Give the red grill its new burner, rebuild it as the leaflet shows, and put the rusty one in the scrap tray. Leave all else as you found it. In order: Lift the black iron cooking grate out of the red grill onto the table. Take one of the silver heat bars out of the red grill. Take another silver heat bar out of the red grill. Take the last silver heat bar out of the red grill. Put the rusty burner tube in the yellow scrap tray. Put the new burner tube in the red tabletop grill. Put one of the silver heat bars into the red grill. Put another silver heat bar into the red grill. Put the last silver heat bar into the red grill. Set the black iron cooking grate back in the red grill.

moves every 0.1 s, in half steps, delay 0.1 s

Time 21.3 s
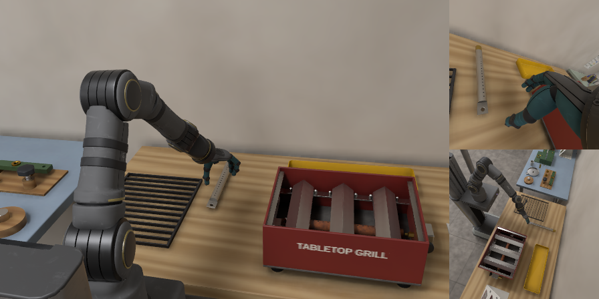C528 R493665521498598521589493545067t512499604i520579606m505579605e448573439

R599454443508544506500
R598456439508544506500
R597458437510544505500
R597462435510544505500
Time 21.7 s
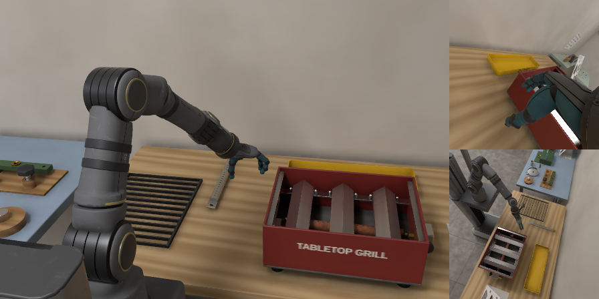C528 R511657510500596526598495519067t512499604i520579606m505579605e451571433

R595472436510542505500e525496483
R597492435508542506500
R594516437507542505500
R577550449505536503500
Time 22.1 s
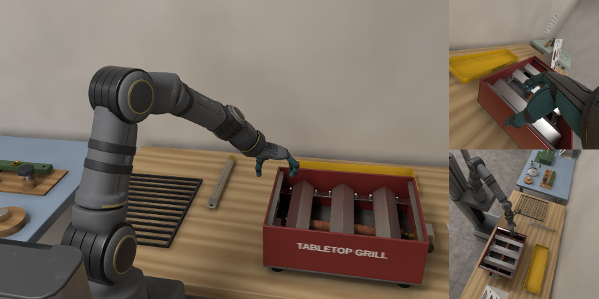C528 R528653498505595532600498492067t512499604i520579606m505579605e456571432

R555576463504526502500
R530576479503514500500
R513558491
R503532497
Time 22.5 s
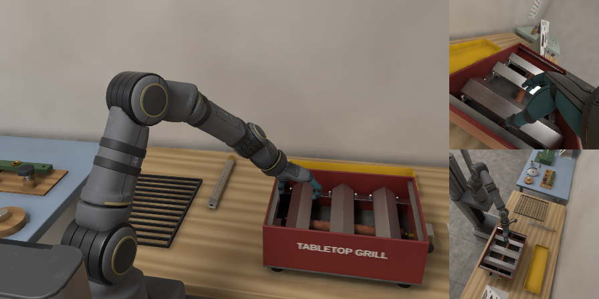C528 R538665491508594533597500476067t512499604i520579606m505579605e459576439

R500514500500500500500
hold
hold
hold
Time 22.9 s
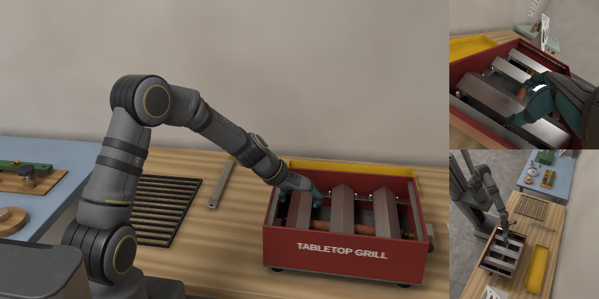C528 R538668491508594533597500476067t512499604i520579606m505579605e459577440

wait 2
R502510499
R502522499
R502530499
R501530502
R501526502
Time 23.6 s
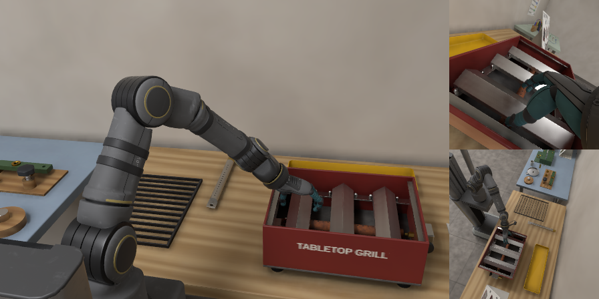C528 R538672491508594533597500476067t512499604i520579606m505579605e459579443

R500526500t500503500i500499500m500497500
R500524500t500506500i500496500m500495500
R500520500m500495500
R500514500t500505500i500497500m500495500
